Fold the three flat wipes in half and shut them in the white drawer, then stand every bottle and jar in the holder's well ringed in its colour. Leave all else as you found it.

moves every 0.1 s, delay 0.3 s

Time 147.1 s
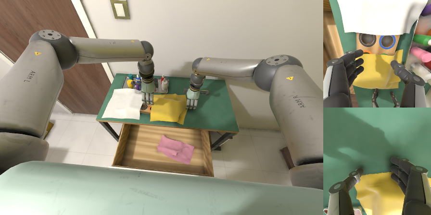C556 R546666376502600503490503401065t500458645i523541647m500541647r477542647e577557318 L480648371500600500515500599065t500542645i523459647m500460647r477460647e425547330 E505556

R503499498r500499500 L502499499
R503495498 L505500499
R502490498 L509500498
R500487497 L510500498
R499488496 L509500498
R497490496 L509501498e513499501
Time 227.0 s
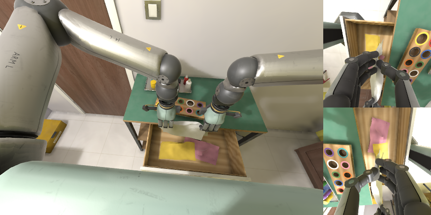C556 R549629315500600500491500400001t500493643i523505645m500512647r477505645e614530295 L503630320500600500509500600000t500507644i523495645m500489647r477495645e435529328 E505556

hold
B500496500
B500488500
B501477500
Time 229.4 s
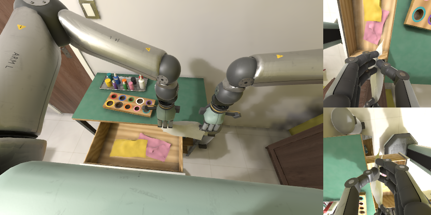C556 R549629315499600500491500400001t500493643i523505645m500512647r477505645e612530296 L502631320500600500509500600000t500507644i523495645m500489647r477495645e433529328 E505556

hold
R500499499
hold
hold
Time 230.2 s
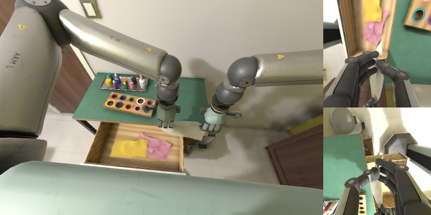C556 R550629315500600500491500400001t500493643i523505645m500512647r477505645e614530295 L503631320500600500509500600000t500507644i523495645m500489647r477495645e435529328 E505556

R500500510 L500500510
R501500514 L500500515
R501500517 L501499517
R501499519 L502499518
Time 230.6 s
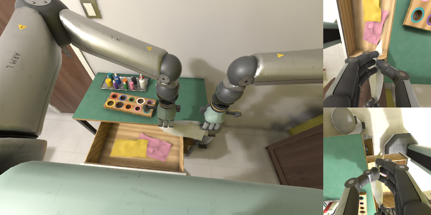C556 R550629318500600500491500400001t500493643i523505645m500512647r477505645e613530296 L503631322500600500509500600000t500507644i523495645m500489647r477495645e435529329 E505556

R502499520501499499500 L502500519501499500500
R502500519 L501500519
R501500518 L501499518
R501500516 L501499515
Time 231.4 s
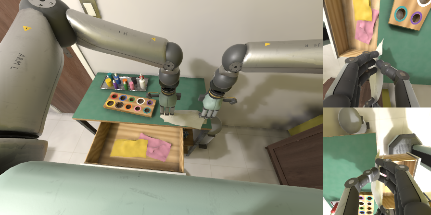C556 R552630334500600500492500400001t500493643i523505645m500512647r477505645e610531299 L505631338500600500508500600000t500507644i523495645m500489647r477495645e437530329 E505556

R500510506e495503505 L500510505
R500511506 L500511505
R500509506 L500510506
R500508505 L499508507
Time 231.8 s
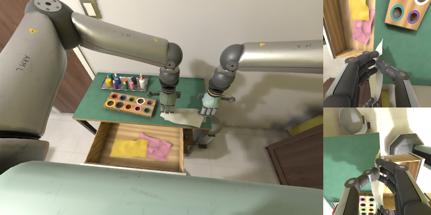C556 R552632337500600500491500400001t500493643i523505645m500512647r477505645e609532300 L505634341500600500508500600000t500507644i523495645m500489647r477495645e437531329 E505556

R500507506 L499507507
R500506507 L500506507
R500506508 L500506507
R501506508 L500506508
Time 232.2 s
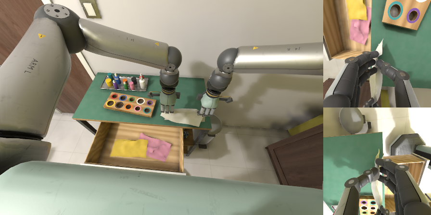C556 R553637340500600500491500400001t500493643i523505645m500512647r477505645e607534302 L505638344500600500508500600000t500507644i523495645m500489647r477495645e439534330 E505556

R501505508 L500506508
R500505508 L500505508
R500505508 L500504508
R500505508 L500504508
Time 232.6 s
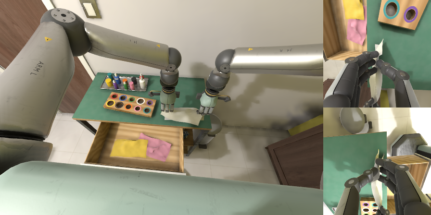C556 R553640344500600500492500400001t500493643i523505645m500512647r477505645e605536304 L506642348500600500508500600000t500507644i523495645m500489647r477495645e441537330 E505556

R500504508 L500505508e506502500
R500504508 L500505509
R500504508 L500504509
R500505509 L500505509
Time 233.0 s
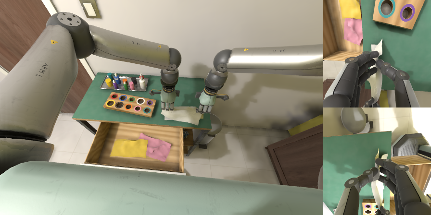C556 R554643348500600500491500400001t500493643i523505645m500512647r477505645e603538305 L506644352500600500508500600000t500507644i523495645m500489647r477495645e442538330 E505556

R500506510 L500506510
R501506510 L500506510
R500506511 L500506510
R500506510 L500506510
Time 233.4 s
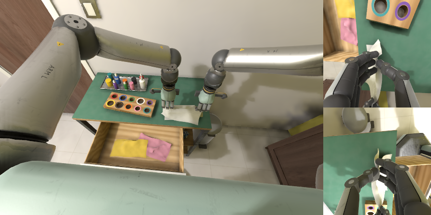C556 R554645352500600500491500400001t500493643i523505645m500512647r477505645e601540307 L507646357500600500508500600000t500507644i523495645m500489647r477495645e445540330 E505556

R500506509 L500506510
R500506509 L500506509
R500506509 L500507508
R500506508 L500507508
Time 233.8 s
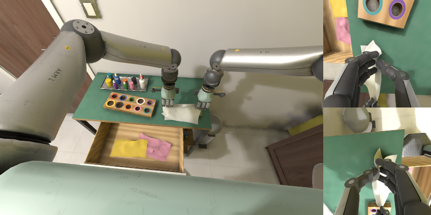C556 R554648357500600500491500400001t500493643i523505645m500512647r477505645e598542309 L507649361500600500508500600000t500507644i523495645m500489647r477495645e447542330 E505556

R500506507 L499506508
R500506506 L499506507
R500506507 L500506506
R500506507 L500506506
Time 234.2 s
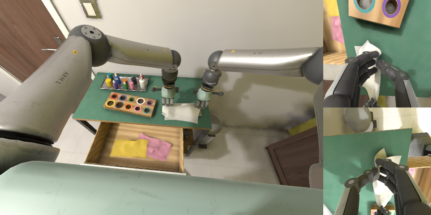C556 R555651361500600500491500400001t500493643i523505645m500512647r477505645e595544310 L507653365500600500508500600000t500507644i523495645m500489647r477495645e450545330 E505556

R500506506 L500506507
R500506506 L500507507
R500506507 L500507507
R500507507 L499507507501500500500
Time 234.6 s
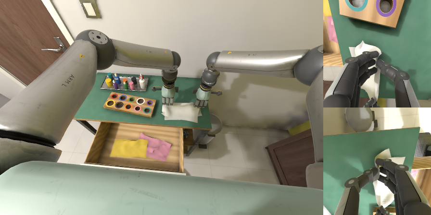C556 R555655364500600500491500400001t500493643i523505645m500512647r477505645e593546312 L508656369500600500508500600000t500507644i523495645m500489647r477495645e453548329 E505556

R500508507 L499507507
R500508507 L500508507
R500508508501499500500 L500509507
R500508508 L499509508
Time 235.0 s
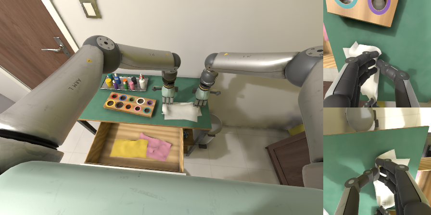C556 R555658368500600500491500400001t500493643i523505645m500512647r477505645e590549313 L508659372500600500508500600000t500507644i523495645m500489647r477495645e456551329 E505556

R500508507 L500509508
R500507506 L500508507
R500506506 L499506505
R500505504 L499505504
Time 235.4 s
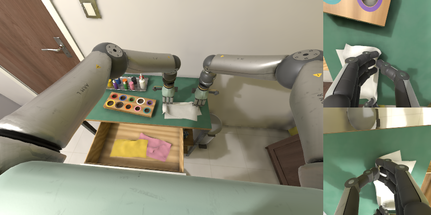C556 R556662372500600500492500400001t500493643i523505645m500512647r477505645e586552315 L508664376500600500508500600000t500507644i523495645m500489647r477495645e461556328 E505556

R499504502 L499504503
R499501501 Le507510497
hold
hold
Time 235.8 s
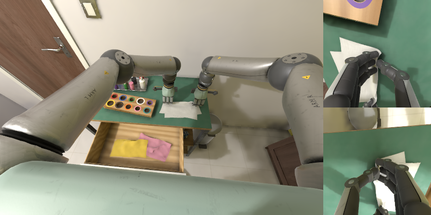C556 R556665374500600500492500400001t500493643i523505645m500512647r477505645e584555315 L509666379500600500508500600000t500507644i523494645m500489647r477495645e464559326 E505556

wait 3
R500499499
R500499498
R500499498
hold
hold
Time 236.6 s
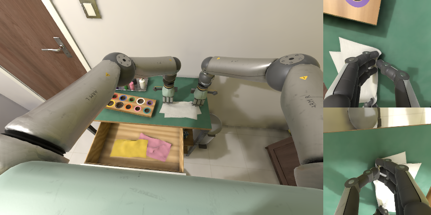C556 R556665374500600500492500400001t500493643i523505645m500512647r477505645e583555316 L509667379500600500508500600000t500507644i523494645m500489647r477495645e464561326 E505556

R499499500t500503499
R499499501t500499500i500502500m500496499r500502501
R500499502t500493501i500507501m500501499r500507501
R500499502t500495501i500505501m500499499r500505501
R500499502t500492501i500507501m500503500r500507501
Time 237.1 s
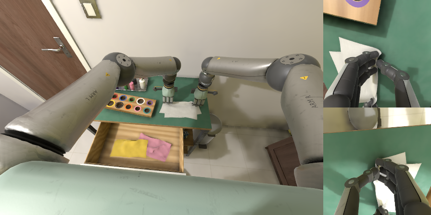C556 R556665375500600500492500400001t500493644i523505645m500512647r477506645e583555316 L509667379500600500508500600000t500507644i523494645m500489647r477495645e464561326 E505556

R500499502t500496501i500503501m500501501r500503501
R499499502t500494500i500505500m500504500r500505500
R499499501t500498500i500502500m500502500r500502500
R500498502t500495500i500505500m500505500r500505500
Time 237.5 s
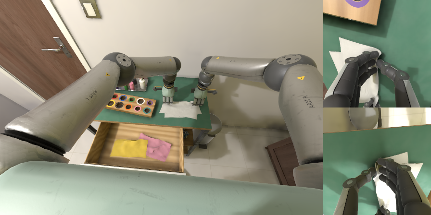C556 R556665376500600500492500400006t500488644i523511646m500512646r477511646e582556316 L509667379500600500508500600000t500507644i523494645m500489647r477495645e464561326 E505556

R500499502t500498500i500502500m500502500r500502500
R499499502t500495500i500505500m500505500r500505500
R500499501t500498500i500502500m500501500r500501500
R500499501t500496500i500505500m500504500r500504500
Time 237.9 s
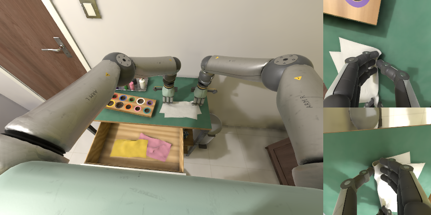C556 R556665378500600500492500400016t500483645i523516647m500516647r477516646e580556316 L509667379500600500508500600000t500507644i523494645m500489647r477495645e464561326 E505556

R500499501t500493500i500507500m500507500r500507500
Rt500491500i500509500m500509500r500509500
hold
R499499499
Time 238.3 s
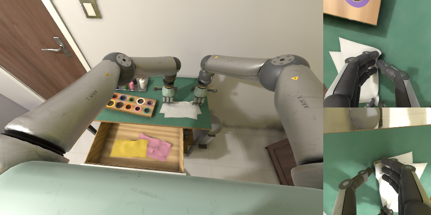C556 R556665379500600500492500400022t500479645i523520647m500519647r477519646e579557317 L509667379500600500508500600000t500507644i523494645m500489647r477495645e464561326 E505556

Rm500502500r500502500
hold
hold
R497498498t500498500i500502500m500502500r500502500
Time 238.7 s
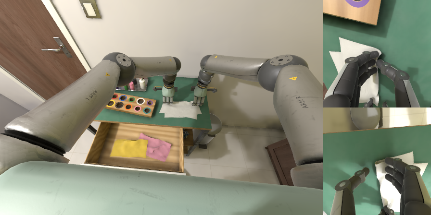C556 R556665379500600500492500400038t500471645i523527647m500527647r477527646e579557317 L509667379500600500508500600000t500507644i523494645m500489647r477495645e464561326 E505556

R495497498
R494496498t500496500i500504500m500504500r500504500
R494496498t500498500i500501500m500501500r500501500
R493498498t500496500i500504500m500504500r500504500
R493500498t500498500i500501500m500501500r500501500
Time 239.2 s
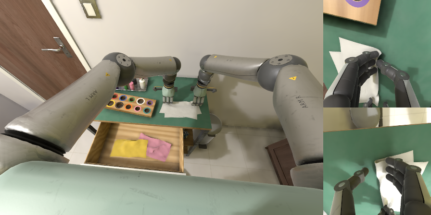C556 R555665379500600500492500400041t500470645i523529647m500529647r477529646e578556317 L509667379500600500508500600000t500507644i523494645m500489647r477495645e464561326 E505556

R494501499t500496500i500504500m500504500r500504500
R496501499
R497502498
R499502498
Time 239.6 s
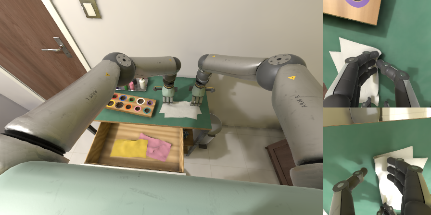C556 R553665379500600500492500400047t500467645i523532647m500532647r477532646e577556317 L509667379500600500508500600000t500507644i523494645m500489647r477495645e464561326 E505556

R499501499
R499501499
R499501498
R500501498
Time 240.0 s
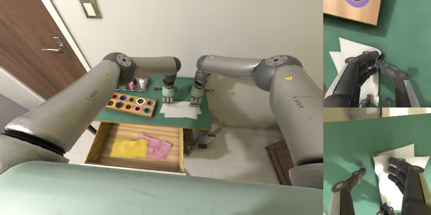C556 R552666379500600500492500400052t500464645i523534647m500534647r477534646e576557317 L509667379500600500508500600000t500507644i523494645m500489647r477495645e464561326 E505556

hold
hold
hold
hold
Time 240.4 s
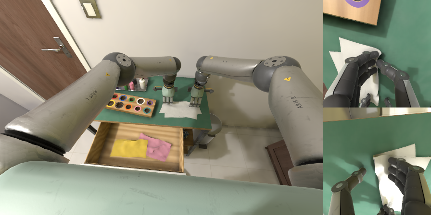C556 R552667379500600500492500400052t500464645i523534647m500534647r477534646e576558317 L509667379500600500508500600000t500507644i523494645m500489647r477495645e464561326 E505556

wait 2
R499499500t500501500i500499500m500499500r500499500
Rt500505500i500497500m500497500r500498500
R500499500t500503500r500497500
R500499501i500498500m500498500r500499500
R500499501t500506499i500496500m500497500r500496500
R500499500t500503500i500497500m500497500r500497500
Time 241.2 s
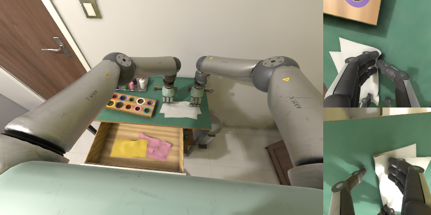C556 R552667379500600500492500400049t500466645i523533647m500533647r477533646e575558318 L509667379500600500508500600000t500507644i523494645m500489647r477495645e464561326 E505556

R500499500t500501500i500499500m500499500r500499500
R500499501t500503500i500497500m500497500r500498500
Rt500501500i500498500m500498500
R499499500t500504500i500495500m500495500r500495500
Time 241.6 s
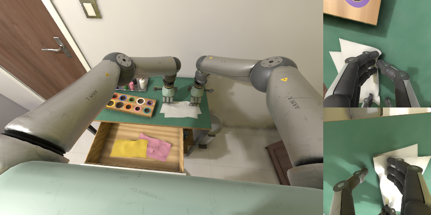C556 R552667380500600500492500400042t500470645i523530647m500530647r477530647e574558318 L509667379500600500508500600000t500507644i523494645m500489647r477495645e464561326 E505556

R499499500t500504500i500495500m500495500r500495500
R499499501t500500501i500499500m500499500r500499500
R500499500t500504499i500498499m500498499r500498499
Rt500501500i500498500m500499500r500499500
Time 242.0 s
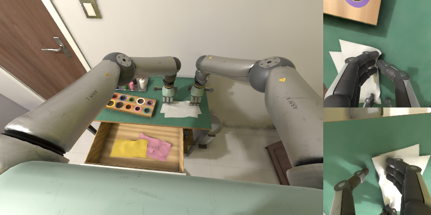C556 R552667381500600500492500400037t500472645i523528647m500527647r477527647e573559318 L509667379500600500508500600000t500507644i523494645m500489647r477495645e464561326 E505556

Rt500502500
Rt500504499i500497500m500497500r500498500
Rt500507498i500496499m500496499r500496499
R499499497t500501500i500499500m500499500r500500501
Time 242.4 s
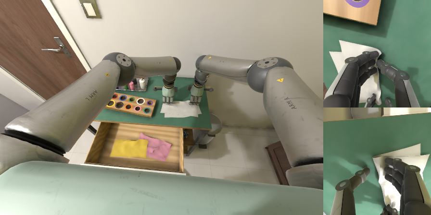C556 R552667382500600500492500400032t500474645i523525647m500525646r477525646e573559318 L509667379500600500508500600000t500507644i523494645m500489647r477495645e464561326 E505556

R499499496t500498501m500501500r500500501
R499499494
R499499493t500497501
R499499493
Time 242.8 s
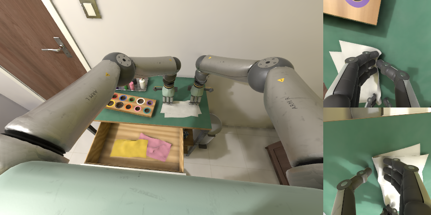C556 R552667381500600500492500400027t500477644i523523646m500522646r477524647e573559318 L509667379500600500508500600000t500507644i523494645m500489647r477495645e464561326 E505556

R500499493
R499499493i500501500
R499499493
R499499493
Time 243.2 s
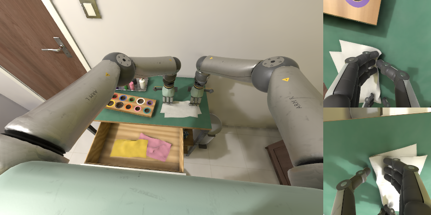C556 R552667379500600500492500400031t500475645i523523647m500523646r477524647e576558317 L509667379500600500508500600000t500507644i523494645m500489647r477495645e464561326 E505556

R499499494
R499499496
R499499497
R499498497
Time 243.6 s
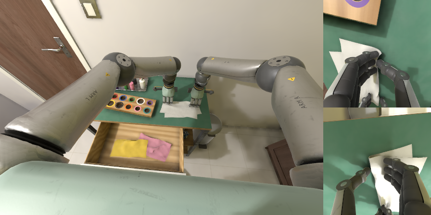C556 R552667377500600501492501400031t500475645i523524646m500523646r477524647e578557317 L509667379500600500508500600000t500507644i523494645m500489647r477495645e464561326 E505556

R499496498
R500494499
R500494499
R499495497499500500500
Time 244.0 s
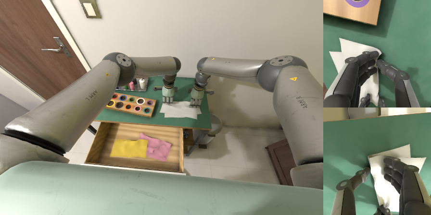C556 R552666376500600500492500400031t500475645i523524646m500523646r477524647e579557317 L509667379500600500508500600000t500507644i523494645m500489647r477495645e464561326 E505556

R499495496e495497503
R499495495498500500500
R499495494
R499496494498500500500
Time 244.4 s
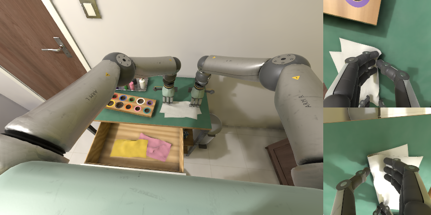C556 R551665376500600500492500400031t500475645i523524646m500523646r477524647e579556317 L509667379500600500508500600000t500507644i523494645m500489647r477495645e464561326 E505556

R499497495
hold
R500499498
hold
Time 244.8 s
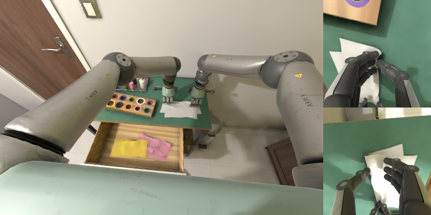C556 R551663374500600497492497400031t500475645i523524646m500523646r477524647e579554317 L509667379500600500508500600000t500507644i523494645m500489647r477495645e464560326 E505556

hold
R500501500m500501500r500501500
R500502501t500499500i500501500
R499503501
R499504500m500501500
R499504499
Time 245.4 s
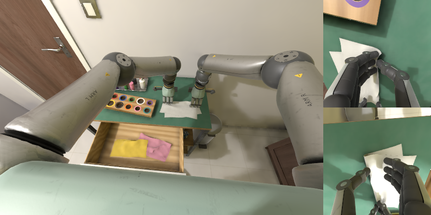C556 R552664374500600497492497400031t500475645i523524646m500524646r477524647e579554317 L509667379500600500508500600000t500507644i523494645m500489647r477495645e464560326 E505556

R500503499
R500502499
R500502499
R499501499
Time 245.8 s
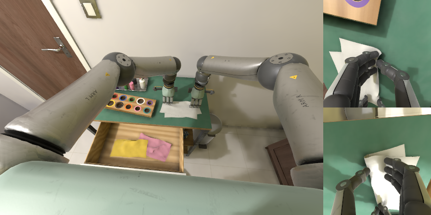C556 R551666374500600497492497400033t500474645i523525646m500525646r477525647e578556317 L509667379500600500508500600000t500507644i523494645m500489647r477495645e464560326 E505556

R499501498
hold
hold
hold
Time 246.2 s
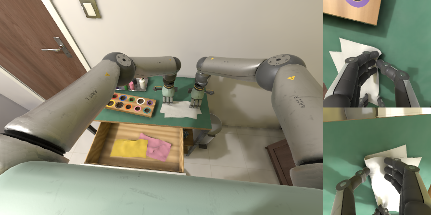C556 R552667375500600497492497400033t500474645i523525646m500525646r477525647e577556317 L509667379500600500508500600000t500507644i523494645m500489647r477495645e464560326 E505556

R499499500499500500500t500501500r500499500
R500499501t500504499i500498500m500498500r500497499
R499499501t500508498i500497499m500497499r500495498
R499499501t500508498i500496499m500496499r500495499
